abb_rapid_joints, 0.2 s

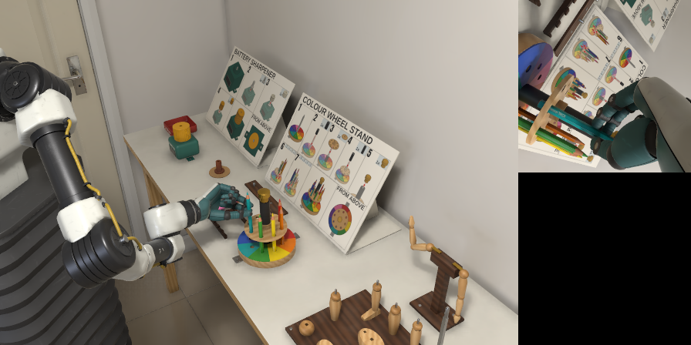R joints -46 40 105 -79 -45 44, 276 -476 945, 36 -91 -19, 93 37 -3, 7, tips 15 36 124, 24 58 126, 6 57 125, -10 40 64, -22 39 57. Torso joints 451. Base. Camera -662 -943 1746, 76 35 -55, 38 -92 -5
MoveAbsJ [-45.8,40.3,104.5,-79.0,-45.5,44.0], vmax, fine, tool0;
g_MoveTo 7.0;
Set_thumb [15.1,35.8,124.4];
Set_index [24.0,58.5,125.7];
Set_middle [6.4,57.3,125.5];
Set_ring [-10.3,40.3,64.0];
Set_little [-21.6,39.1,57.4];
Set_torso [450.7];
Set_base [0.0,0.0,0.0];

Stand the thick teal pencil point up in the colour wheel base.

MoveAbsJ [-44.8,39.2,103.1,-79.2,-43.7,44.2], vmax, fine, tool0;
g_MoveTo 3.9;
Set_thumb [15.1,37.1,124.3];
Set_index [23.7,57.2,125.2];
Set_middle [6.3,56.2,124.6];
Set_ring [-10.5,40.5,64.4];
Set_little [-21.3,39.0,57.2];
Set_base [0.0,-0.1,0.0];
